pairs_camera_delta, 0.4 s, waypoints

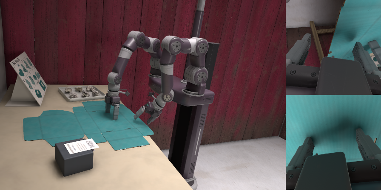R -190 116 1336, -12 95 29, -54 -31 78, 94. L -3 145 1323, -63 64 44, -75 -35 -56, 94. Base. Camera 551, 11 -95 -30

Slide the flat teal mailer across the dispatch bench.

R: position x=+10 y=+5 z=+11 rotation rx=+0.4 ry=-2.0 rz=-1.0 grip=+1 | L: position x=+0 y=+0 z=+0 | base forward=+0 left=+0 turn_left=+0.0
